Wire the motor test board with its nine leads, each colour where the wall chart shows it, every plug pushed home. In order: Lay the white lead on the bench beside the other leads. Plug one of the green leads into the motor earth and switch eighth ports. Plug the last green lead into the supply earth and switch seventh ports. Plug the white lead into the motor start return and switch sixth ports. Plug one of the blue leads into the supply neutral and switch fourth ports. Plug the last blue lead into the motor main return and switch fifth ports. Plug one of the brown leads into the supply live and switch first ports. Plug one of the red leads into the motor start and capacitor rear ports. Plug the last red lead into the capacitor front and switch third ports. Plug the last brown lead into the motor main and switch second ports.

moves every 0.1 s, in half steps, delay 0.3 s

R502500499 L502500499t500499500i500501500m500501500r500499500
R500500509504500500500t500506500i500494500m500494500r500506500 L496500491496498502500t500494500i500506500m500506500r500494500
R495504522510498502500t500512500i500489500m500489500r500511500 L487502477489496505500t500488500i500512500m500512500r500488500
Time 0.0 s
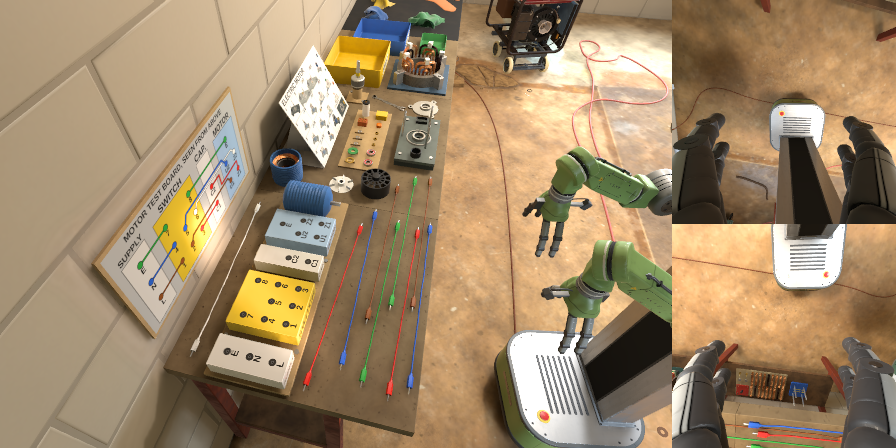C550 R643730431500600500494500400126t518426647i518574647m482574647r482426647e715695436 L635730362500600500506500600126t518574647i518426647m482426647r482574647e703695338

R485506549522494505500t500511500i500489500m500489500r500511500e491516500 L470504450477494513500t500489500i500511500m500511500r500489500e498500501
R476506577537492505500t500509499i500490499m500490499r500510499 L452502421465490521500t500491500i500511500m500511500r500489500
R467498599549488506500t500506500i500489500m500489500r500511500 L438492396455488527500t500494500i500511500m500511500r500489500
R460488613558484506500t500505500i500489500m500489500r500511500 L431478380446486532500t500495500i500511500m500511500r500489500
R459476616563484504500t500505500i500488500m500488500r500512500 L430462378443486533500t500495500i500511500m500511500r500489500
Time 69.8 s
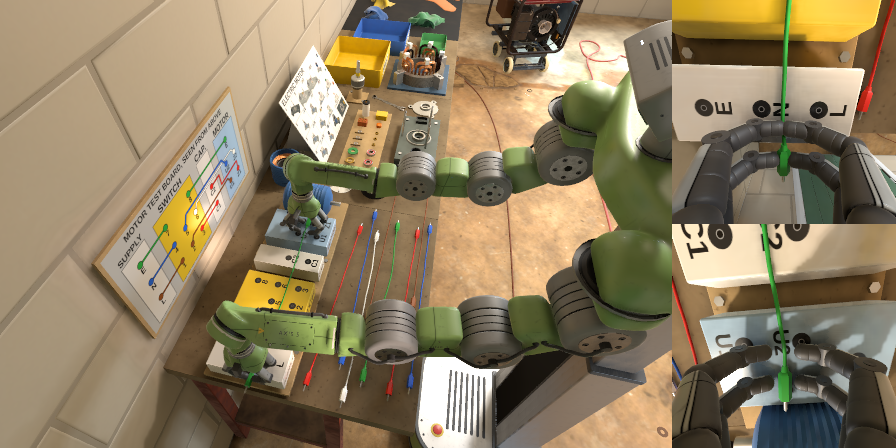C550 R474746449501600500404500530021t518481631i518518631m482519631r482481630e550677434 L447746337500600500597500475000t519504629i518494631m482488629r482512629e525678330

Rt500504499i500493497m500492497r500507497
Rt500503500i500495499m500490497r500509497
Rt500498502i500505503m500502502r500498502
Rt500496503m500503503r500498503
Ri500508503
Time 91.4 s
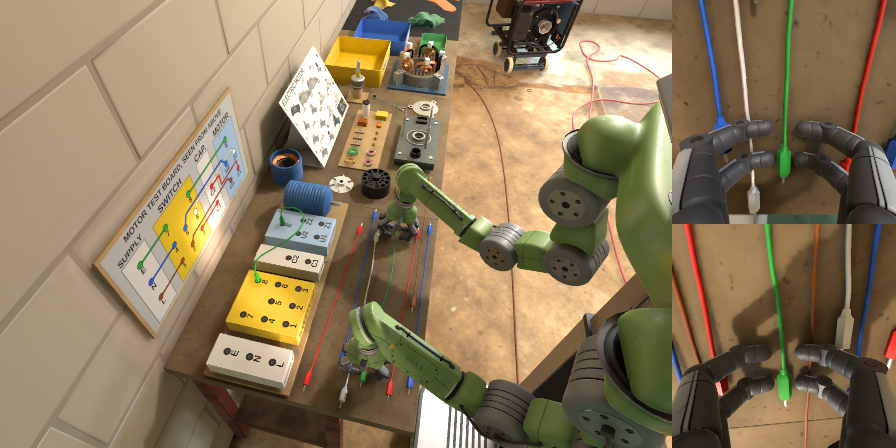C550 R546762457493600502403493525021t519481630i518519630m482519630r482482630e604708401 L515763345500600501597500474021t519518631i518481630m482482630r482518630e579708302

Rt500516491i500474483m500475484r500524485
Rt500523484i500468473m500468474r500531474 Li500505500m500504500
Rt500518489i500477483m500470477r500531477 Lt500497500i500505500m500504500r500496500
Ri500477484m500470479r500530479 Lm500499501r500501501
Rt501519488i500473481m500468477r500533477 Lt500497500i500504500
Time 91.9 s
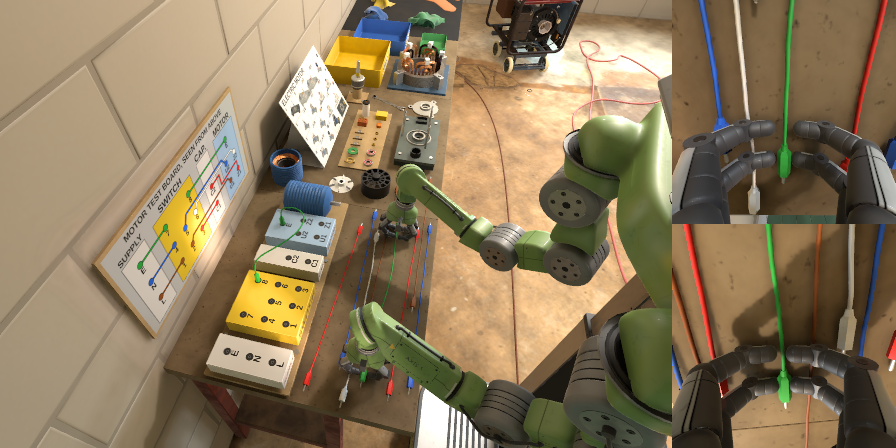C550 R546763457494600502403493525000t519490626i518506624m482512626r482487626e604708401 L515763345500600501597500474014t519515630i518485630m482485630r482515630e579708302

R501502497t501521484i500470476m500465473r500536473 Lt500497500i500505500
Rt501522482i500469473m500464471r500537471 Lt500496500
Ri500469472m500463469r500537469 Li500505500
Rt499523480 Lt500496500i500505500
Rt499523481
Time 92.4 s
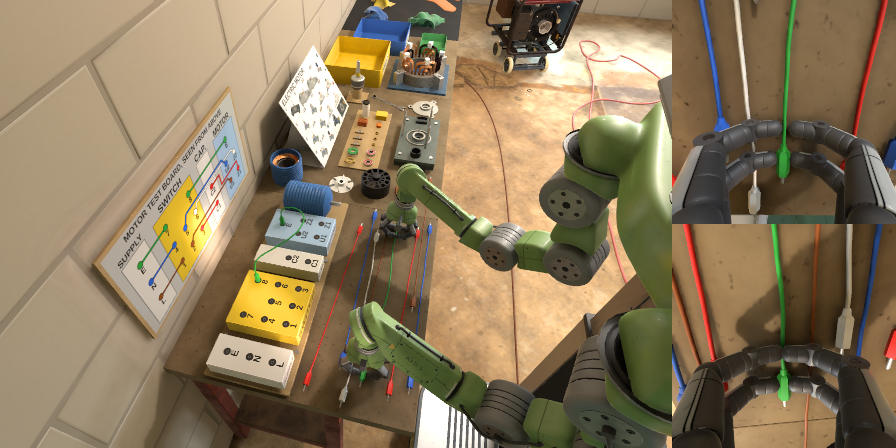C550 R546762457493600502403493525000t519493629i518506628m482512629r482488629e604708401 L515763345500600501596500474003t519511630i518491630m482485630r482514630e579708302

Ri500469471m500464467 Lt500496500i500505500
Lt500496497i500508495m500508496r500492496
Rt500522479 Lt500486489i500523482m500523485r500477485
Ri500468469 Lt500478480i500532468m500533473r500468473
Rm500463467r500538467 Lt500477479i500533466m500533471r500467471
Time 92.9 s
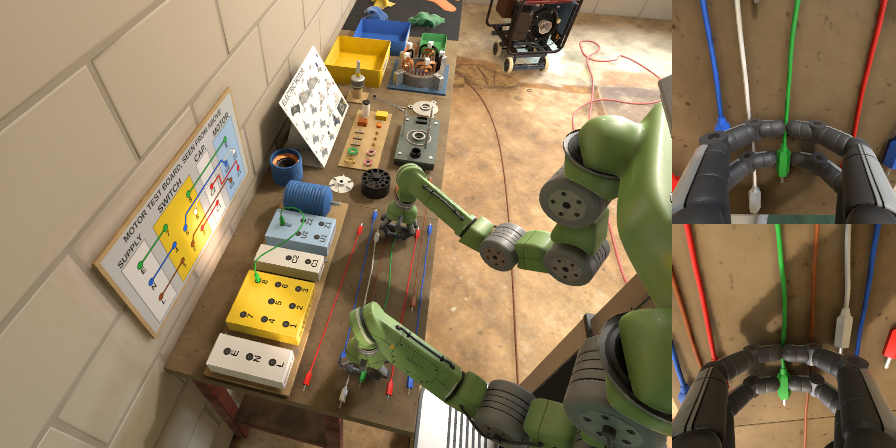C550 R546762457493600502403493525000t518493630i518506629m482511630r482488629e604708401 L515762345500600501597500474000t519508631i518493632m482485631r482515631e579708302

Rt500522478 Lt499478481i500531469m500531475r500469475
Lt499480484i500530472
Rm500463466 Lt500479483i500530471m500532474r500468474
Li500531470r500468473
Lt500479482i500532469m500532473
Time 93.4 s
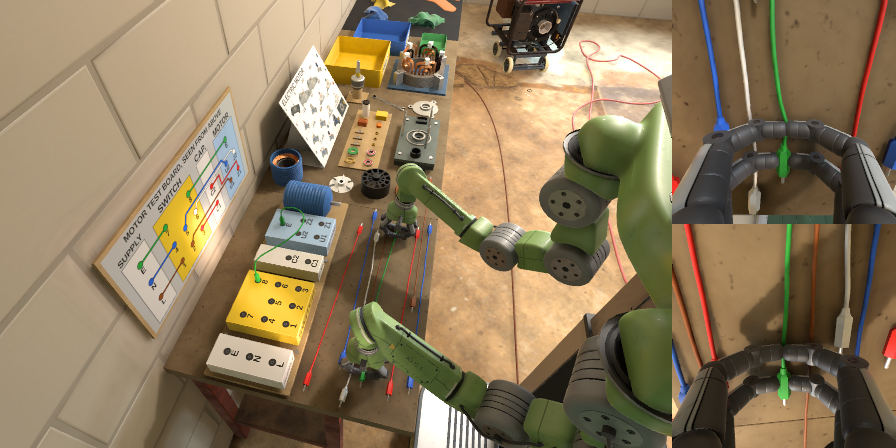C550 R546762457493600502403493525000t519494630i518506629m482511630r482488630e604708401 L515763345500600500597500474000t518505628i518496628m482488628r482512628e579708302

hold
R499504498 L501500497r500467473
R495494498 L497494499t500479481i500532468m500533473
R483478497496500502500 L492484502502498499500t500478481m500533472r500467472
R466458498495500504500m500463465r500538465 L486470504504498500500i500533467r500467471
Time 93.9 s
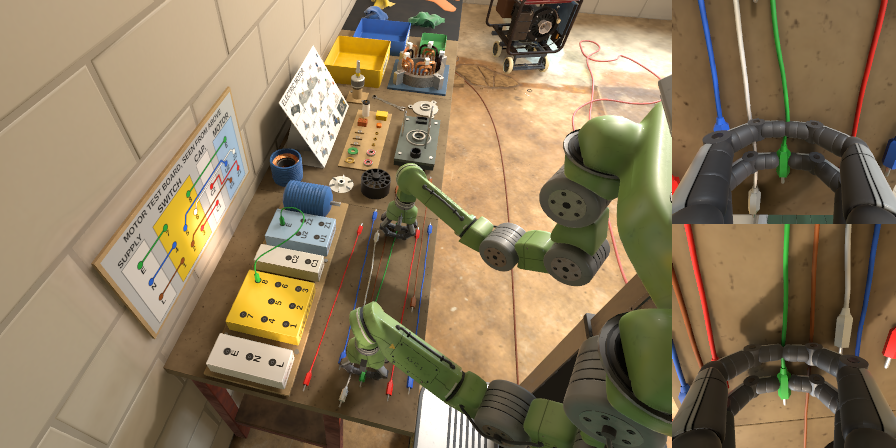C550 R546762457493600502403493525000t519493630i518506629m482511630r482488630e604707401 L515763345500600500596500474000t518505629i518496629m482488628r482512628e579708302

R460450499488504508500 L482464504514494502500m500533471
R459452502477508513500 L478466501525486502500t500478480
R459458502467510515500 L476468500531482501500e498504486
R456462501461510516500 L476472500535480499500e500510485
R450462501460508514500 L471472500536478497500
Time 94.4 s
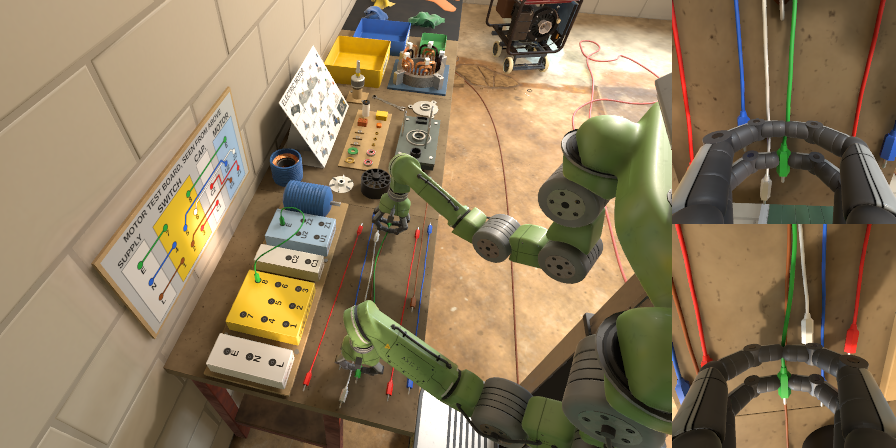C550 R536751457486598489405490530000t519493630i518506629m482511631r482488631e599702407 L510755347499599514598503481000t519505629i518496629m482488629r482512629e577706301

R443460500461508511500 L465470501536476497500
R433456498462510509500e453458560 L460468499534476497500
R425456495464512508500 L455466499530478497500
R419458492465514510500 L451466499530478497500
R413460488465516510500 L448466498532474498500
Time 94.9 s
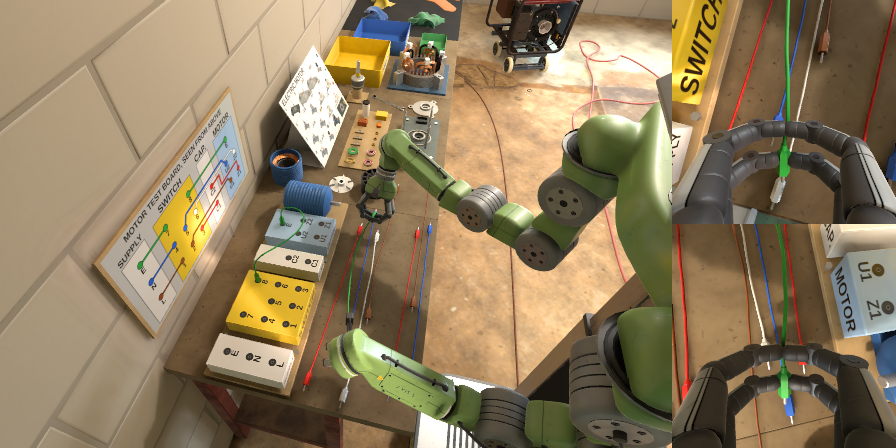C550 R521742456475588459409492540000t519493630i518506629m482511631r482488631e588690423 L502747348496591542600503502000t519505629i518496629m482488629r482512629e576707298

R410462482464522512500 L448468498536472501500
R411466475461528516500 L446468497539468504500
R416472466463532520500 L447470496539466508500
R426478459469534523500e502552477 L449472495538468511500e508508494
R434484453474534525500 L453476493535470514500
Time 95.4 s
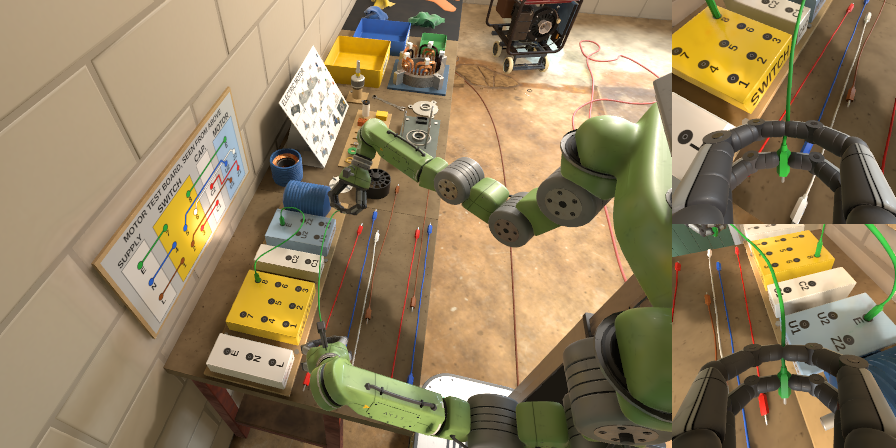C550 R496731452457566438418501557000t519493630i518506629m482511631r482488631e575680434 L486738349484573566596497527000t519505629i518496629m482488629r482512629e572707295

R442490447478534524500 L457480493533472518500
R448492445482532524500 L458480495532476521500
R455496441485528525500t500523479 L457484493529480520500
R459496440487526524500 L455484494525482521500
R462498438489526523500 L453484493523484520500
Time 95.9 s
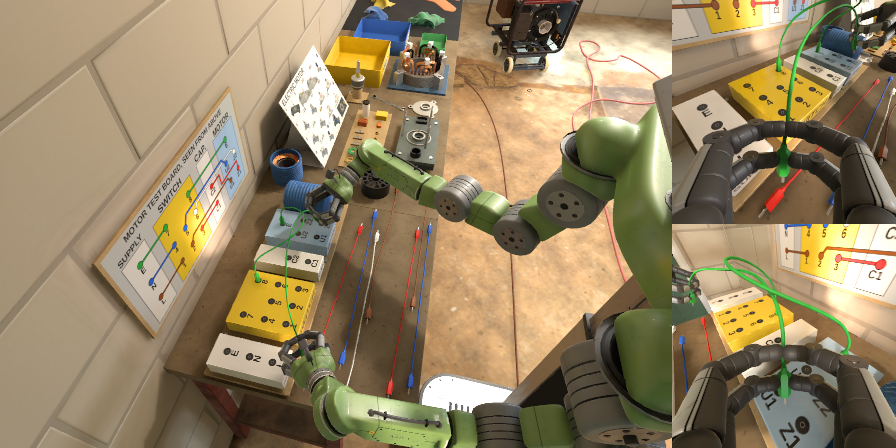C550 R477726440428539442438503579000t519493630i518506629m482511631r482488631e579693424 L472731349457545578586496550000t519505629i518496629m482488629r482512629e576711293

R466500436490524522500 L448486493523486520500
R470500435492522521500 L442486494523488520500
R470502435491520519500 L437488492519490518500
R470504430493520519500 L431494486517492517500
R468504427495518518500 L428502487513494514500
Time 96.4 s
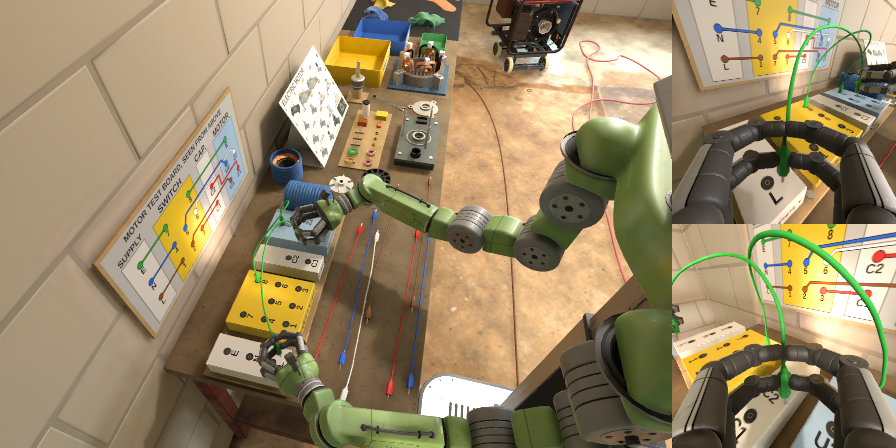C550 R466724424411517457457501590000t519494630i518506629m482511631r482488631e586705409 L457726347440518578579498561000t519505629i518496629m482488629r482512629e572715293

R468504422494514516500 L425510495510494511500
R464504418497510512500 L426516508506496508500
R459506411499508507500 L435522521504498505500
R452506406498504505500 L449520528502498504500
R447510401 L466516527
